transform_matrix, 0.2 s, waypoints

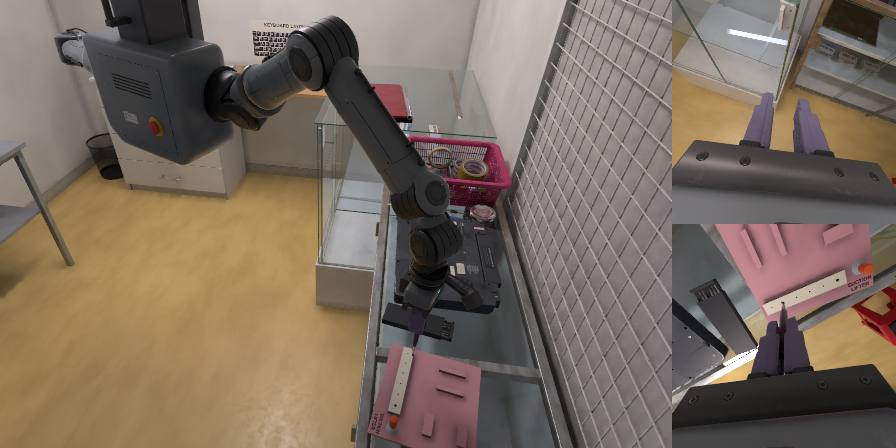R -111 -774 1103, -1 0 -100, -100 -2 1, 9. L 477 259 1164, 43 -61 -67, -82 -57 0, 26. Base. Camera -663 -917 1758, 68 42 -60, 53 -84 2
right matrix: 0.020 -1.000 -0.008 -0.111 -1.000 -0.020 -0.005 -0.774 0.005 0.008 -1.000 1.103; gripper: 0.009
left matrix: 0.381 -0.820 0.427 0.477 -0.548 -0.572 -0.611 0.259 0.745 -0.001 -0.667 1.164; gripper: 0.026
base: 0.000 0.000 0.000

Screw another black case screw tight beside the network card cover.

right matrix: 0.176 -0.984 0.001 -0.061 -0.984 -0.176 -0.003 -0.769 0.003 -0.001 -1.000 1.107; gripper: 0.000
left matrix: 0.383 -0.822 0.422 0.478 -0.546 -0.570 -0.615 0.258 0.745 0.005 -0.667 1.164
